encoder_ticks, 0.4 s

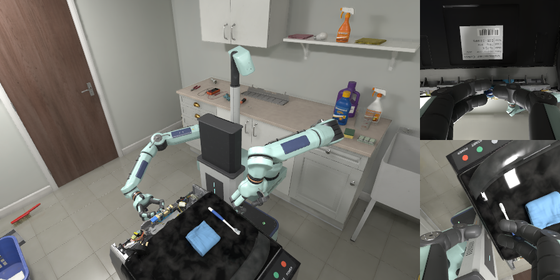R joints -67 -27 97 96 6 103 -23, -388 -348 1091, 0 16 -99, -87 49 8, 31, tips 0 -28 159, 15 26 160, -15 25 160. L joints -36 -79 135 64 -47 82 6, -589 74 900, 0 -100 1, 100 0 -4, 5, tips 0 16 158, 15 -7 160, -15 -16 160. Torso joints 461. Camera -961 -733 1869, 59 60 -54, 69 -73 -6
1282,1740,3146,3143,2111,3220,1783,31,0,-28,159,15,26,160,-15,25,160,1636,1154,3580,2772,1510,2986,2120,5,0,16,158,15,-7,160,-15,-16,160,461

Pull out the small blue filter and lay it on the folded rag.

1282,1740,3146,3143,2111,3220,1783,30,0,-27,159,15,26,160,-15,25,160,1633,1154,3580,2771,1510,2989,2119,3,0,15,158,15,-7,160,-15,-15,159,461
